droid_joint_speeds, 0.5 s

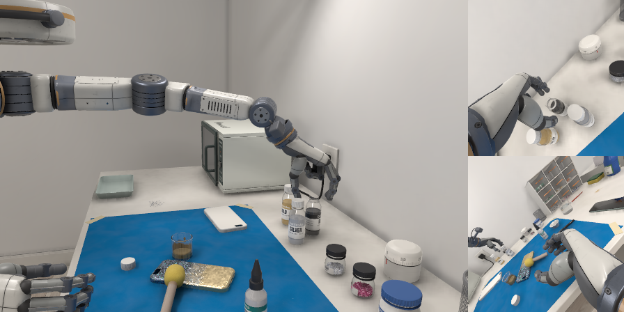R joints 3 31 -32 118 -138 22 -114, 410 30 90, 9 96 -25, 100 -9 3, 50, tips 15 14 124, 21 79 126, 4 80 125, -13 80 121, -28 81 110. L joints 90 51 -107 32 95 -41 15, 591 534 95, 7 3 -100, -86 -50 -7, 55, tips 15 -11 124, 24 -81 125, 6 -82 125, -10 -41 62, -22 -40 56. Torso joints 474. Camera 842 -260 370, -49 84 -22, 86 50 0

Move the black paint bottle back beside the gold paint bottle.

[0.00, 0.00, 0.00, 0.00, 0.00, 0.00, 0.00, 0.47, 0.000, 0.000, 0.000, 0.000, 0.000, 0.000, 0.000, 0.000, 0.000, 0.000, 0.000, 0.000, 0.000, 0.000, 0.000, 0.06, 0.03, -0.01, 0.06, -0.04, -0.04, 0.04, 0.42, 0.000, 0.000, 0.000, 0.000, 0.000, 0.000, 0.000, 0.000, 0.000, 0.000, 0.002, 0.005, 0.001, 0.002, 0.007, 0.000]
